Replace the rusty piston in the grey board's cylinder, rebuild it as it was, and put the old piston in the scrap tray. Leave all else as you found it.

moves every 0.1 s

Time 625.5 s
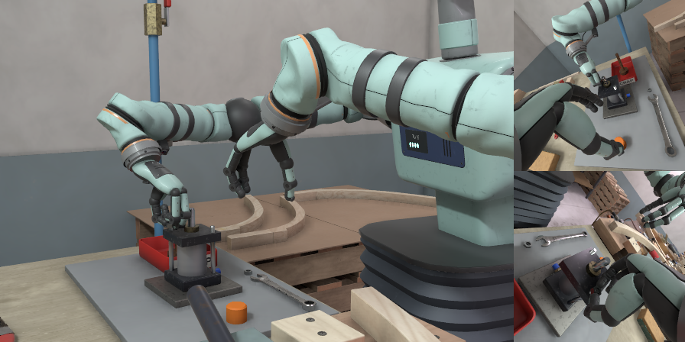C509 R463557480500600500573500431005t514526591i515551592m506536563e491517550 L501536449513597522586500448060t512497604i520424605m505425605e571510382

R502498501i500495500
R502498501501501500500i501495500
Rt500502499i500498498
R501499502500502500500t501506498i501496497m500500498
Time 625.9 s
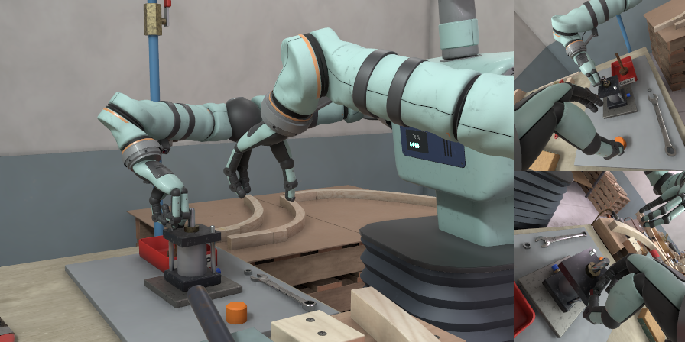C509 R463557480500600501572501431005t514524590i515547592m506536563e491517550 L501536448513597522586500448060t512497604i520424605m505425605e571510382

R501499502499508500500t501509496i502493495m500500497
R501498502499515500500t501509496
R500498502500524500500t501509496i501491495m500500497
R501498502500532500500m500500497
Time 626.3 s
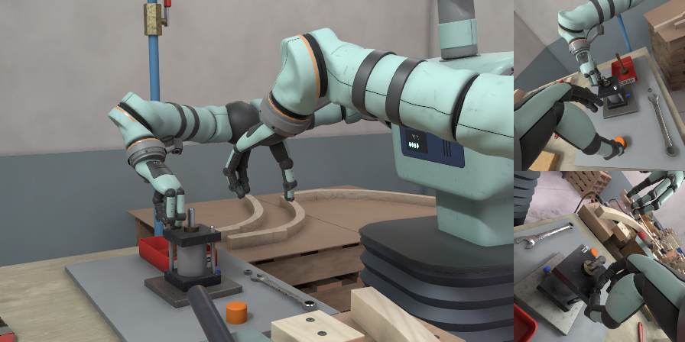C509 R462557480500600501549501413003t515526590i515548592m506536559e490519557 L501536449513597522586500448060t512497604i520424605m505425605e571510382

R501498502500537500500
R500498502500539500500m500500497
R501498502500540500500
R501498502500540500500
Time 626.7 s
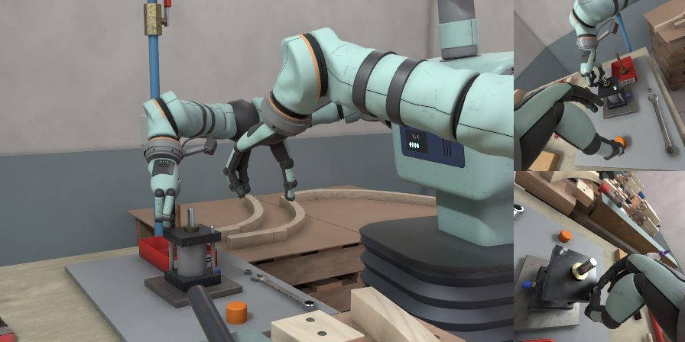C509 R462557480500600501493501400003t514526590i515548592m506536556e490519570 L501536449513597522586500448060t512497604i520424605m505425605e571510382

R501498502500540500500m500500498
R502498502500540500500
R502499502500540500500
R502499502500539501500t501508497i502490494m500501498
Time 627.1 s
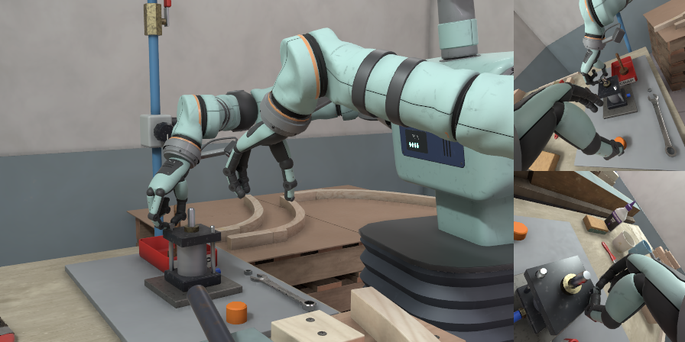C509 R462557481501600501437501422003t514527590i515548592m506537554e489513573 L501536449513597522586500448060t512497604i520424605m505425605e571510382

R502498501500538501500
R502498501500535500500
R502499501500528500500
R502498501500521501500t501506498i502492496
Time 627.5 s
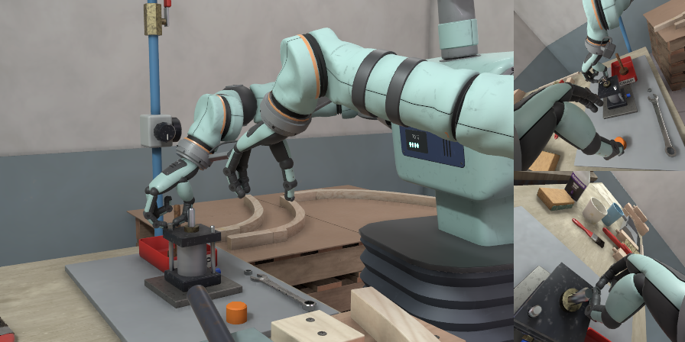C509 R462557481501600500410501456004t514527590i515548592m506538553e488510567 L501536449513597522586500448060t512497604i520424605m505425605e571510382

R502498501500511501500t500502499i500497499
Rt500499500i500501500
R502499500500501500500t500498500
Rt500498500i500502500
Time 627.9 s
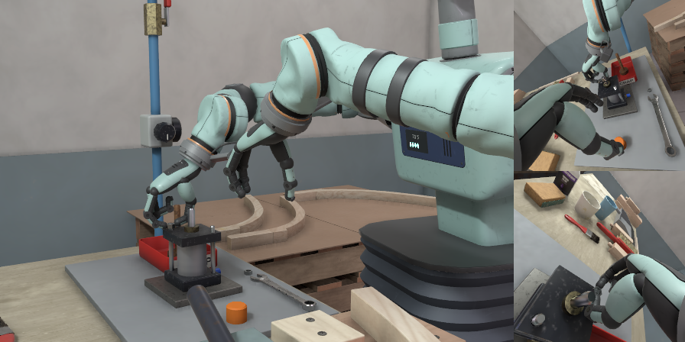C509 R462557481500600500406500465006t514525590i515550593m506538553e488510565 L501536449513597522586500448060t512497604i520424605m505425605e571510382

Rt500497500i500502500
Rt500496500i499506499m500500502
Rt500498500i499506499m500499505
Rm500498506
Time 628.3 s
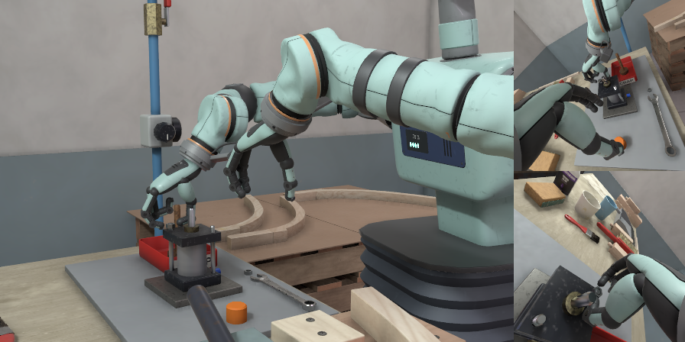C509 R462558481500600500406500465011t514522590i515555592m506537556e488510565 L501536449513597522586500448060t512497604i520424605m505425605e571510382

Rm500499506
R501498501500498500500t500501501m500500505
R501497501500491500500
R500497501500481500500i500499500
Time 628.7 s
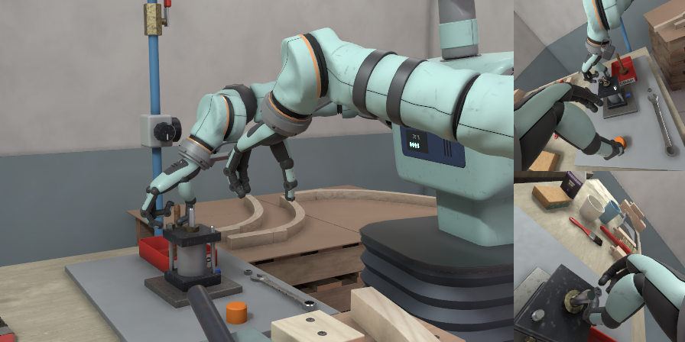C509 R462557481500600500410500456011t514523591i514556592m506536561e488510566 L501536448513597522586500448060t512497604i520424605m505425605e571510382

R500497501500470500500
R501498501500461500500
R501498500499455500500m500500501
R500498500499453500500
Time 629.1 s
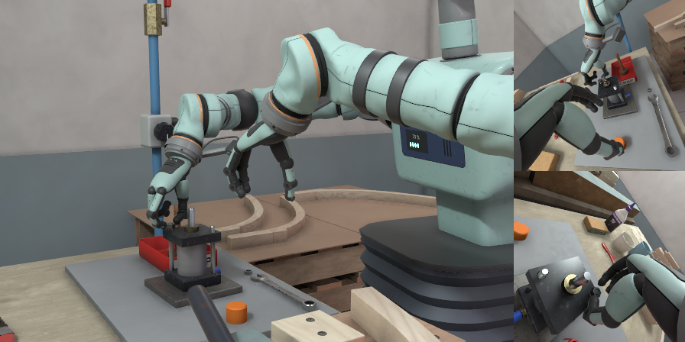C509 R462557481500600501451501413010t514523591i514555592m506536562e489513573 L501536449513597522586500448060t512497604i520424605m505425605e571510382

R501499500499452500500
R501499499500452500500
R501499499500451500500
R502498500499451500500
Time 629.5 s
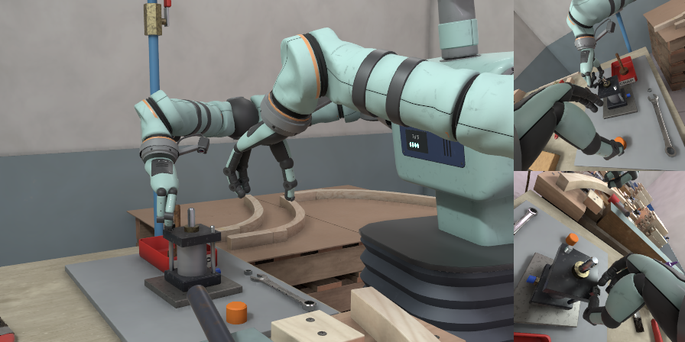C509 R462557481500600501522501403010t514523591i514555592m506536562e489517568 L501536449513597522586500448060t512497604i520424605m505425605e571510382

R503498500499454500500
R503499500500457500500
R503499500500465500500
R503499500500475501500
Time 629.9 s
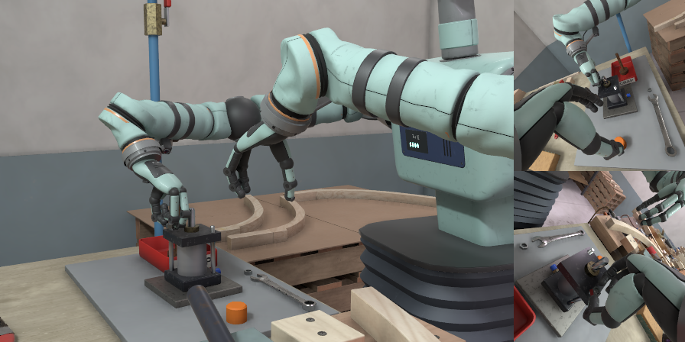C509 R463557480500600500572500431010t514523591i514555592m506536562e490517551 L501536448513597522586500448060t512497604i520424605m505425605e571510382

R502500501500487501500
hold
hold
hold
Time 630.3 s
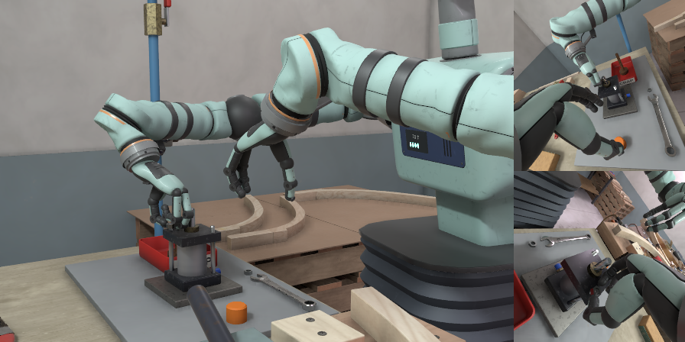C509 R463558480500600500577500436010t514523591i514555592m506536562e491516547 L501536449513597522586500448060t512497604i520424605m505425605e571510382

R502498502t501503500i501497500
Rt501505500i501495500
hold
Rt500499499i500495500
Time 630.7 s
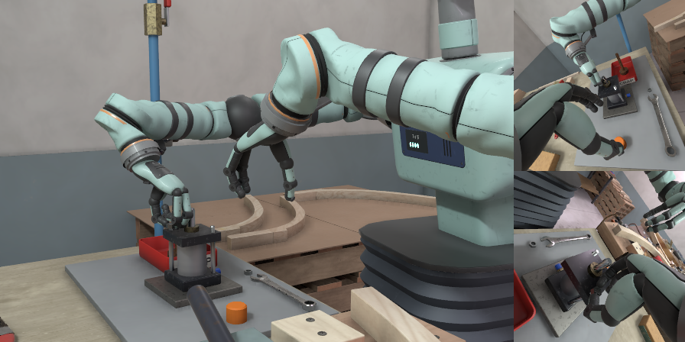C509 R463557480500600500577500436005t515526591i515551592m506536562e491516548 L501536449513597522586500448060t512497604i520424605m505425605e571510382

Rt500498499i500495500
Ri500495500
Ri500499500
R501498502500502500500t500504499i500497498m500500499
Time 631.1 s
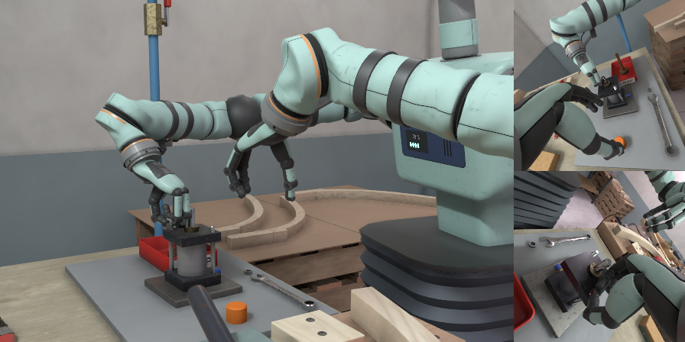C509 R463557480500600500577500436006t514524590i515548592m506536562e491516548 L501536448513597522586500448060t512497604i520424605m505425605e571510382

R500498502500508500500t501508497i501494496m500500497
R500498502500516500500t501510496i502492495
R500498502500526500500m500500497
R500499502500534500500t501509497i502490495m500500497
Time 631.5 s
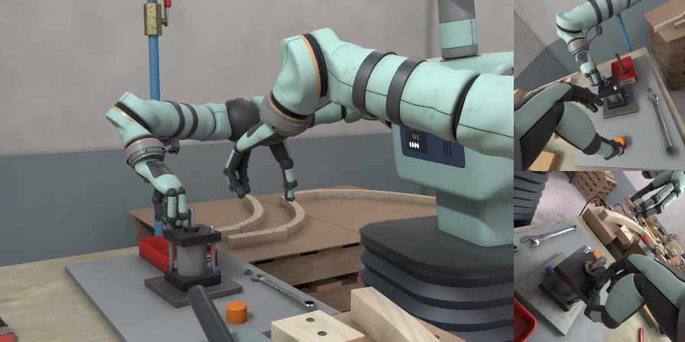C509 R462557480500600501554501416003t515526590i516548592m506536559e490518555 L501536448513597522586500448060t512497604i520424605m505425605e571510382

R501499503500538500500
R501499503500540500500m500500497
R500499502499541500500
R500499502499542500500
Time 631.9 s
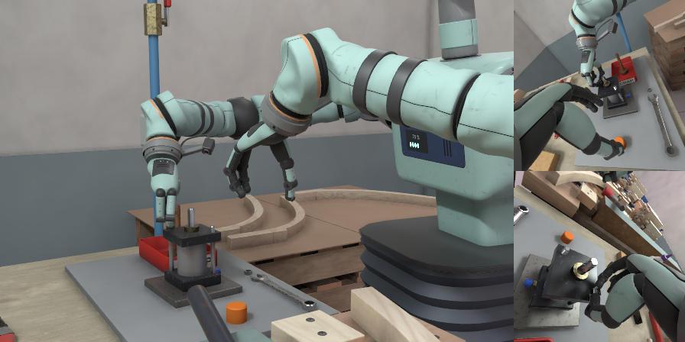C509 R462557480500600501497501400003t514527590i517548592m506536556e489517570 L501536449513597522586500448060t512497604i520424605m505425605e571510382

R501499502499541500500i500490494m500500498
R501499502500541500500
R501499502500542500500
R501499502500541500500i502490494m500501498
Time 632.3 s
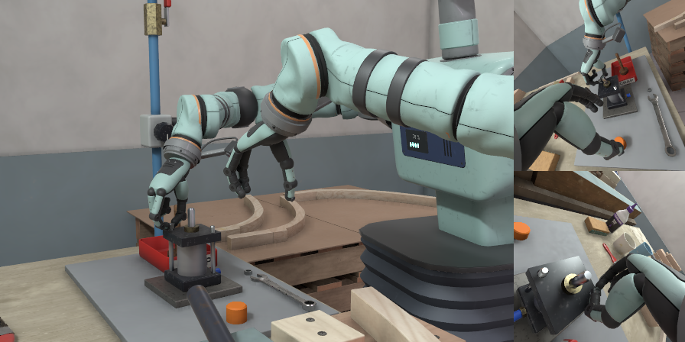C509 R462557481501600501439501421003t515527590i515548592m506536554e489511573 L501536449513597522586500448060t512497604i520424605m505425605e571510382

R502499502500539500500
R502499502500537500500
R502499502500530501500
R502499502500521501500t501506497i502492495
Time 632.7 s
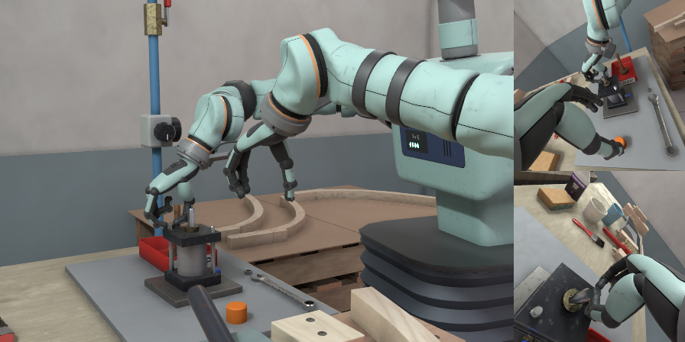C509 R462557481500600500409500459003t515527590i515548593m506537553e488508567 L501536448513597522586500448060t512497604i520424605m505425605e571510382

R502499501500511500500t500502499i500497499
R502499501500504500500t500499500i500501500
Rt500498500
Rt500498500i500502500
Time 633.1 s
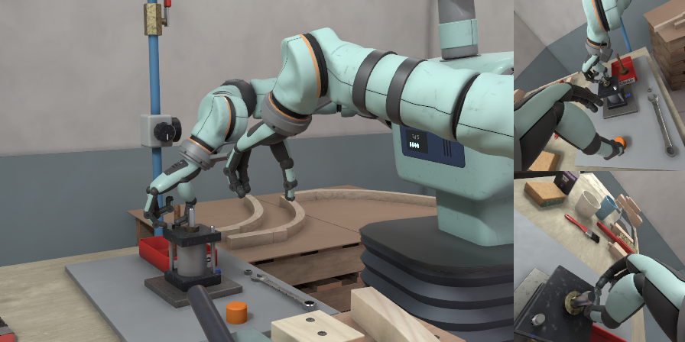C509 R462557481500600500406500465005t515525590i515550593m506537553e488507565 L501536449513597522586500448060t512497604i520424605m505425605e571510382

Rt500497500i500502500
Rt500495500i499507499m500500502
Rt500497500i499507499m500499505
Rt500500501i499504499m500500505
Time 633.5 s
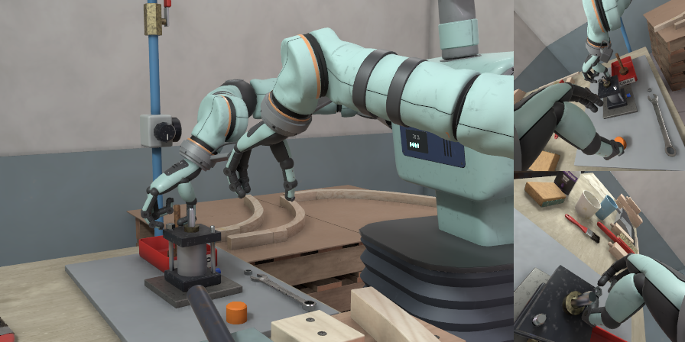C509 R462558481500600500406501465012t514521590i514556592m506537556e488508565 L501536449513597522586500448060t512497604i520424605m505425605e571510382

Rt500501500m500500505
R500498501500499500500t500501500m499500505
R500497501500491500500
R501497501500481500500
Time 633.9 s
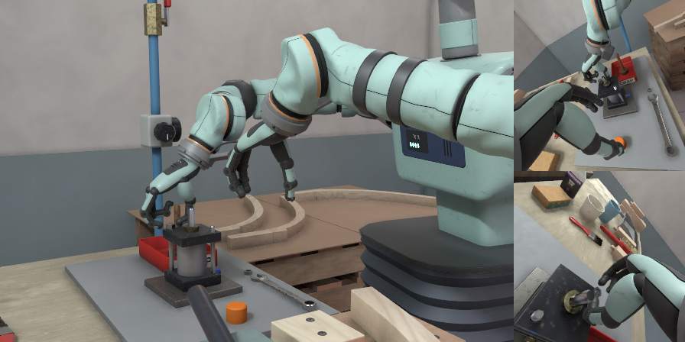C509 R462557481501600501410501456011t514523590i514556592m505537561e488508566 L501536448513597522586500448060t512497604i520424605m505425605e571510382

R501497501499470500500m500500501
R501497501499461500500
R501498500499455500500
R500498500500452500500m500500501
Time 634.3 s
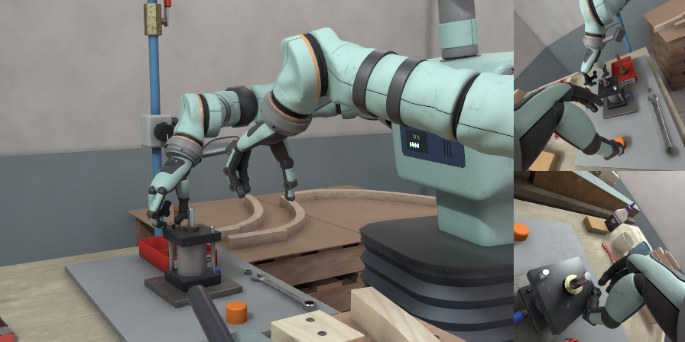C509 R463557481500600501451501413011t514523590i514556592m505536562e489511573 L501536449513597522586500448060t512497604i520424605m505425605e571510382

R500498500500452500500
R501498500499452500500
R502499500499452500500
R502499500499452500500
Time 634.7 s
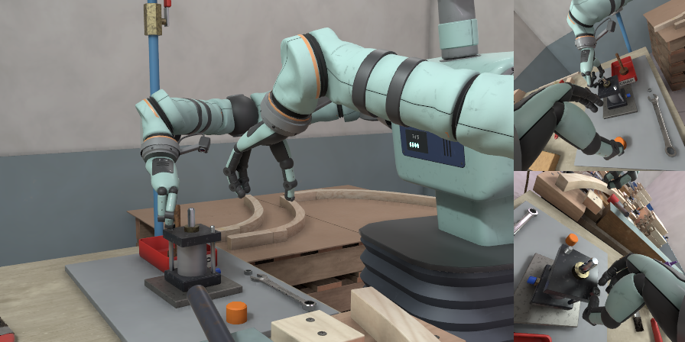C509 R462557481500600501521501402011t514523590i514556592m505536562e489516569 L501536449513597522586500448060t512497604i520424605m505425605e571510382

R502499500499453500500
R503499499499456500500
R503499499500465500500
R503500501500475501500
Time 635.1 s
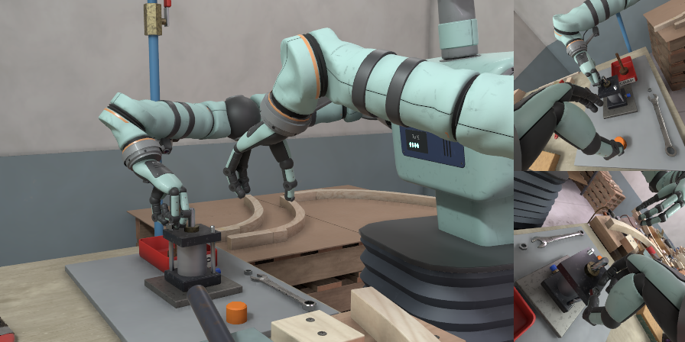C509 R463557480501600500572499431011t514523590i514556592m505536562e490516552 L501536448513597522586500448060t512497604i520424605m505425605e571510382

R502500502500487501500
hold
hold
hold
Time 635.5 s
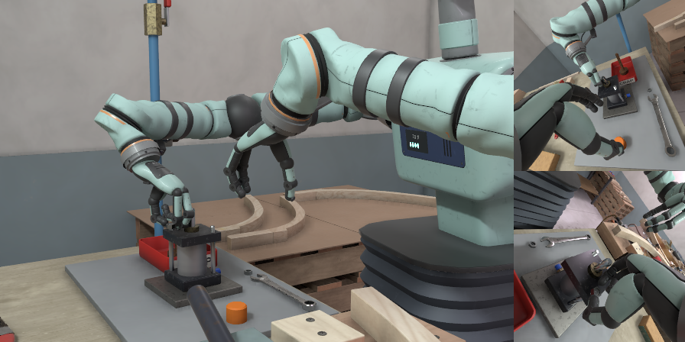C509 R463557480500600500577500436011t514523590i514556592m505536562e491515548 L501536449513597522586500448060t512497604i520424605m505425605e571510382

hold
R501498501501504500500t500505500i500495500
R501498501501507500500
Ri501495500
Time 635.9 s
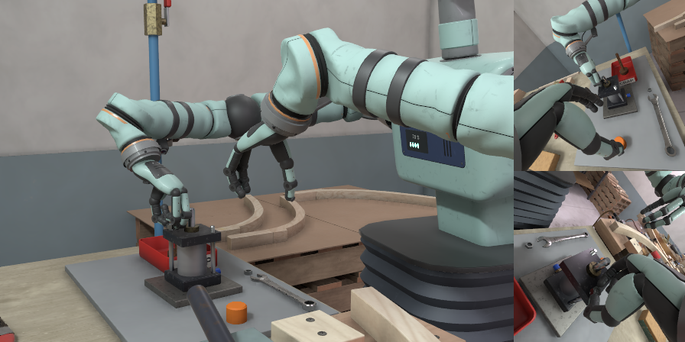C509 R463557480500600501573501432006t514526591i515552592m505536562e490516549 L501536448513597522586500448060t512497604i520424605m505425605e571510382

Rt500498500i501495500
Rt500497500i501495500
Ri500495500
R501499501500501500500t500500499i500499499
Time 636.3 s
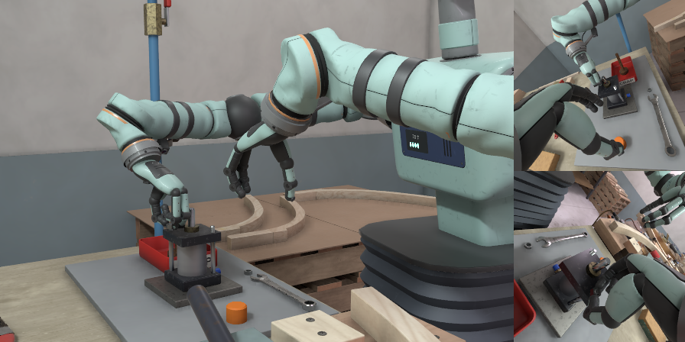C509 R463557480500600501573500431006t514524591i515548592m505536562e490516550 L501536448513597522586500448060t512497604i520424605m505425605e571510382

R501499502500503500500t501504498i501497497m500500499
R501498502500508500500t501508497i501494496m500500497
R500498502499515500500t501506498i501495497
R500498502499525501500i501494497m500500497
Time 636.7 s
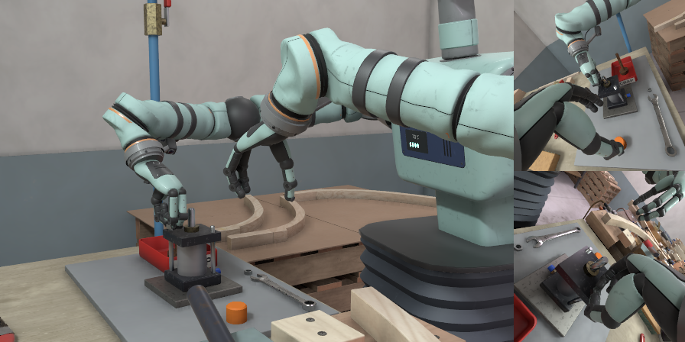C509 R463558480500600501560500420003t515526590i516548591m505536560e490517554 L501536448513597522586500448060t512497604i520424605m505425605e571510382

R500498502500533500500m500500497
R500499502500537500500t500506497i501493496
R500499502500539500500t500507497i501492495m500500497
R500498503500540500500
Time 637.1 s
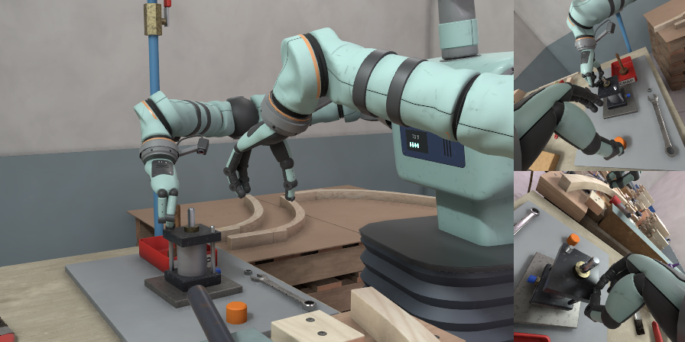C509 R462558480500600501507501400003t514526590i515548591m505537556e489517568 L501536449513597522586500448060t512497604i520424605m505425605e571510382

R501498502499540500500m500500497
R501499502499539500500
R501499502500539500500m500500498
R501499502500540500500
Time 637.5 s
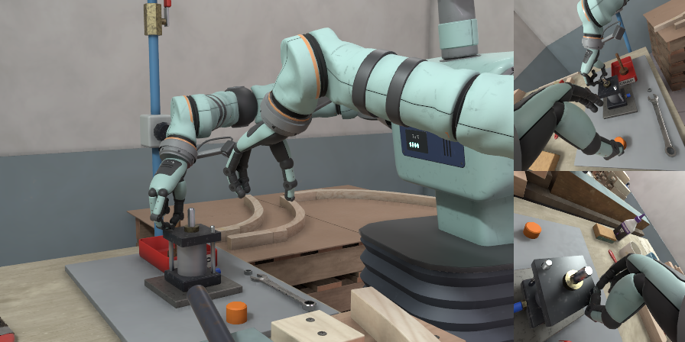C509 R462558481500600501450501413003t514527590i515548591m505537554e489511574 L501536449513597522586500448060t512497604i520424605m505425605e571510382

R502499502500540500500
R502499502500538500500m500501499
R502498502500536500500
R502498501500529500500
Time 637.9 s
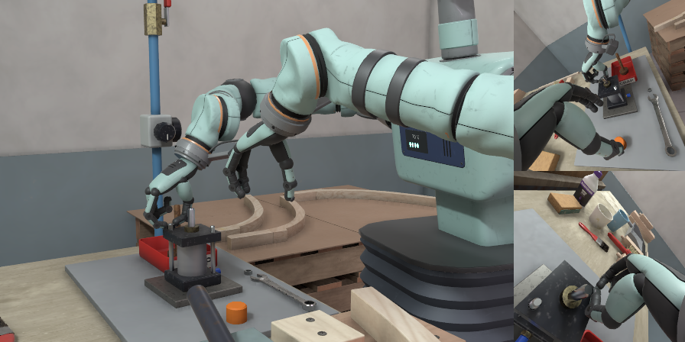C509 R462558481501600500412501452004t514527590i515548591m505537553e488507568 L501536449513597522586500448060t512497604i520424605m505425605e571510382

R502499501500520501500t501505498i501493496
R502498501500511501500t500502499i500498499
Rt500499500i500501500
Rt500498500
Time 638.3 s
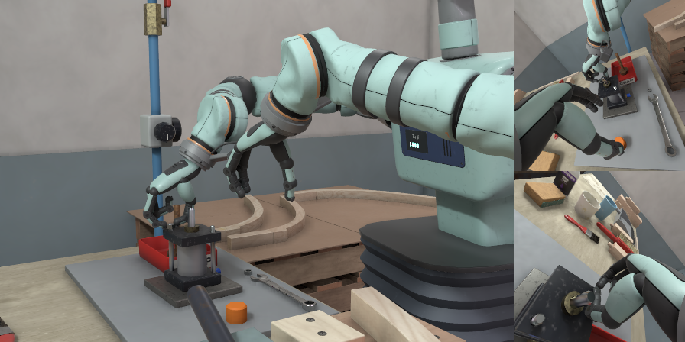C509 R462557481500600500406500465004t514527589i515549592m505538553e488506565 L501536449513597522586500448060t512497604i520424605m505425605e571510382

Rt500497500i500502500
Rt500497500i500502500
Rt500497500i500504499
Rt500499500i499505499m500499502
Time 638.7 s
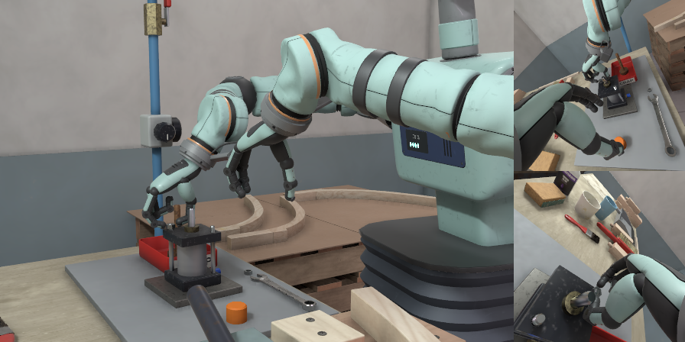C509 R462557481500600500406500465010t514523589i515553591m505538553e488506565 L501536449513597522586500448060t512497604i520424605m505425605e571510382

Rt500500501i499504500m500500505
Rm500500505
R501499501500499500500m500500505
R501498501500491500500m500500505
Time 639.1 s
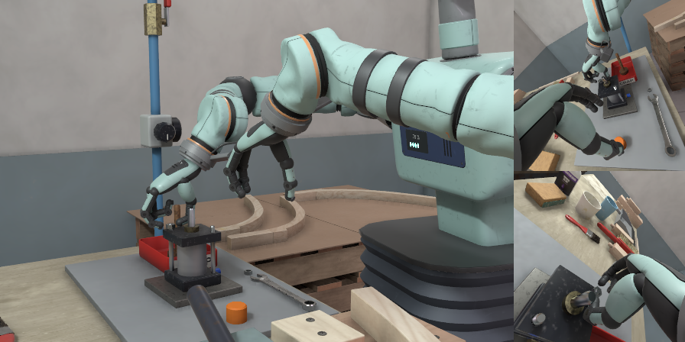C509 R462557481500600500407500463011t514523590i514556592m505537559e488506565 L501536449513597522586500448060t512497604i520424605m505425605e571510382

R500497501500481500500t501500500
R500497501500470500500m500500503
R501497501500461500500
R501498501499455499500
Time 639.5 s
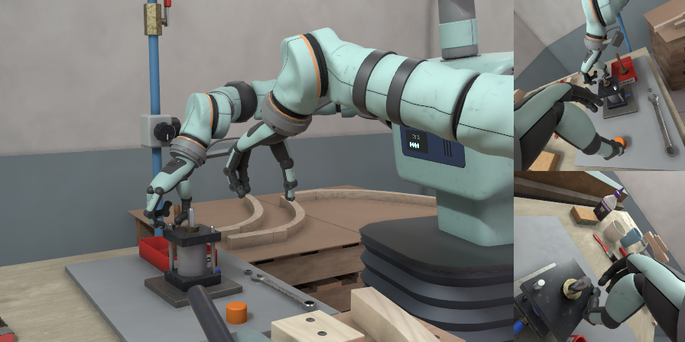C509 R462557481500600501436501423011t515523590i514556592m505537562e488508572 L501536449513597522586500448060t512497604i520424605m505425605e571510382

R500498500499453499500
R500498500499452500500
R501499499499452500500
R501498499499451500500
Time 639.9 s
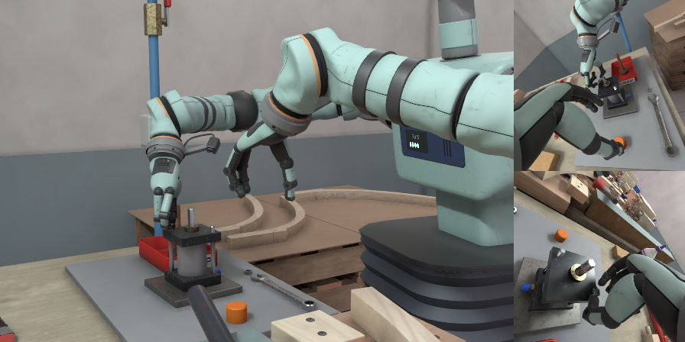C509 R462557481501600501503501400011t515523590i514556592m505537562e489514571 L501536449513597522586500448060t512497604i520424605m505425605e571510382

R502498500499451500500
R503499500499453500500
R503500500500457501500
R503500500500466501500
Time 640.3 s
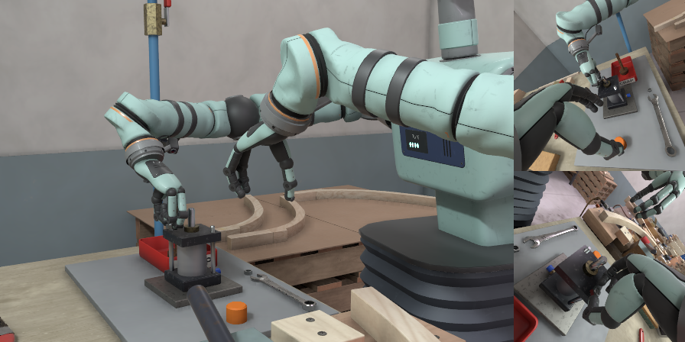C509 R462557480500600500565500424011t515523590i514556592m505537562e489516556 L501536449513597522586500448060t512497604i520424605m505425605e571510382

R503500501500475501500
R502499501500487501500
R501499502500496500500
R501499502
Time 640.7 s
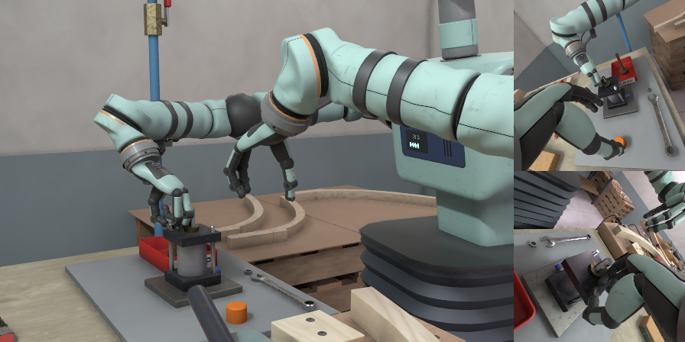C509 R463558480500600500577500437011t515523590i514556592m505537562e491515548 L501536449513597522586500448060t512497604i520424605m505425605e571510382

hold
Rt500503500i500497500
R501498502501504501500t500505500i501495500
R501498502501506501500
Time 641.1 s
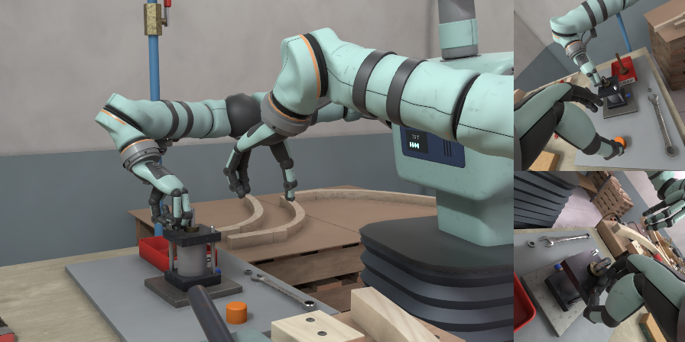C509 R463558480499600501575501434006t515526591i515553592m505537562e491515548 L501536448513597522586500448060t512497604i520424605m505425605e571510382

R501498502500504500500t500499500i501495500
Rt500497500i500495500
Ri500495500
Rt500501499i500499499
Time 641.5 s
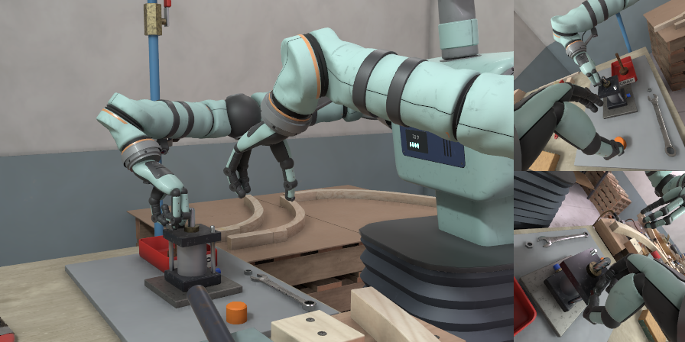C509 R463557480500600501573501432006t514524591i515548592m505537562e490515550 L501536449513597522586500448060t512497604i520424605m505425605e571510382

Rt501505498i501496497m500500498
R501499502500502500500t501509496i502493495m500500497
R501499502500508500500t501506498i501495497
R501498502500516500500m500500497
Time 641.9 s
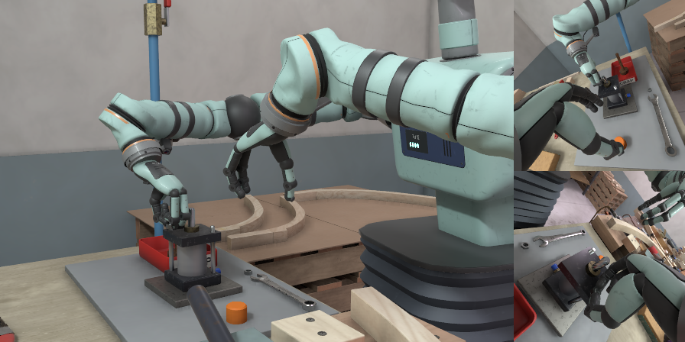C509 R463558480500600501570501428004t515526590i516548591m505537560e490516551 L501536448513597522586500448060t512497604i520424605m505425605e571510382

R501498502500525500500t500506498i500494497m500500497
R500498502500533500500t500507497i501493496
R500498502500537500500m500500497e498498534
R500499503499539500500t501509497i502490495
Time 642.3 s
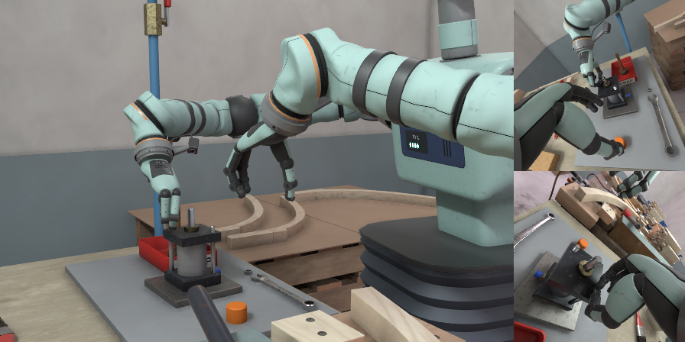C509 R462558480500600502524501403003t514527590i515549591m505537556e489516564 L501536449513597522586500448060t512497604i520424605m505425605e571510382

R500499502499540500500m500500498
R501499502500540500500m500500498
R501499502500540500500m500500498
R501499502500540500500
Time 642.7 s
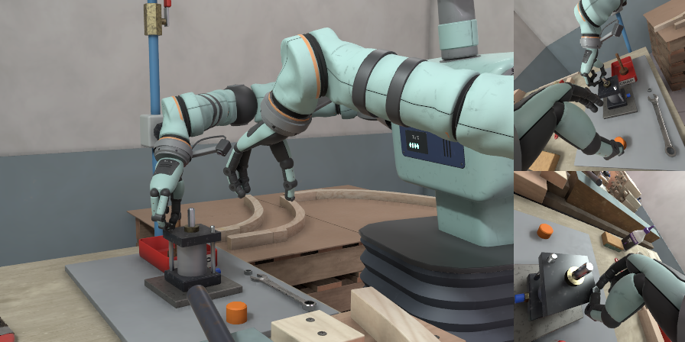C509 R462557481501600501464501407003t515527590i515549592m505537554e489510573 L501536449513597522586500448060t512497604i520424605m505425605e571510382

R502499502499540500500
R502499502499540500500
R502499502500538500500
R502499502500536501500
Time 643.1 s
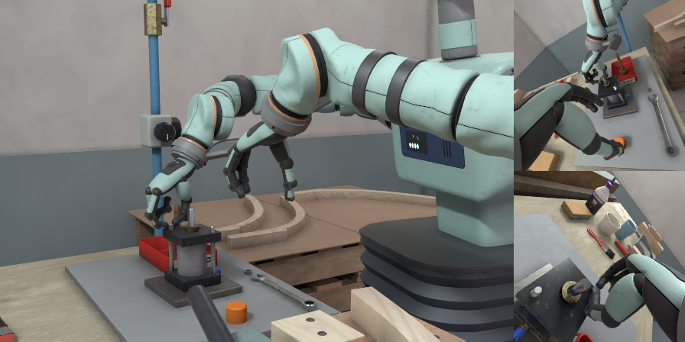C509 R462557481501600500419501442003t515527590i515549592m505537553e488505571 L501536449513597522586500448060t512497604i520424605m505425605e571510382

R502499501500529501500
R502499501500521500500t500506497i501492496m500501499
R501499501500511500500t500502499i500497499m500501500
Rt500499500i500501500m500499500
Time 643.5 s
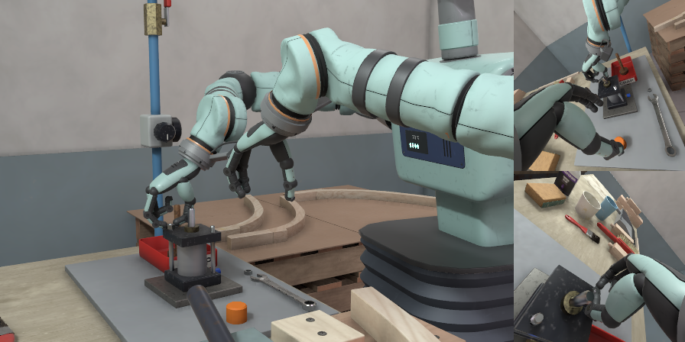C509 R462557481501600500406500465004t515527590i515549592m505538553e488503565 L501536449513597522586500448060t512497604i520424605m505425605e571510382

Rt500499500m500499501
R501499501t500498500i500502500
Rt500497500i500503500
Rt500494501i500507499m500500501
Rt500496500i500505499m500500504
